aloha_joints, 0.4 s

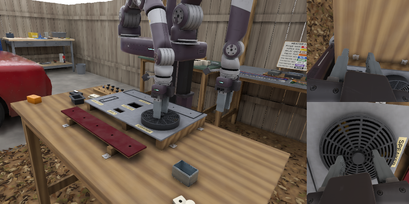R joints -65 59 27 62 0 32 -40, 259 241 92, 0 0 -100, 97 26 0, 58. L joints 80 16 58 105 21 0 -14, 103 432 133, 0 0 -100, 100 -6 0, 38. Torso joints 894. Base. Camera 834 717 413, -70 -63 -35, -68 73 5
[1.397, 0.287, 1.016, 1.833, 0.366, 0.001, -0.253, 0.41, -1.137, 1.032, 0.466, 1.077, -0.003, 0.565, -0.694, 0.62, 0.894, 0.000, 0.000, 0.000]

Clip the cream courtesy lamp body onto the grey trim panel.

[1.396, 0.286, 1.018, 1.833, 0.366, 0.000, -0.253, 0.41, -1.077, 0.806, 0.607, 1.326, -0.003, 0.401, -0.742, 0.62, 0.894, 0.000, 0.000, 0.000]
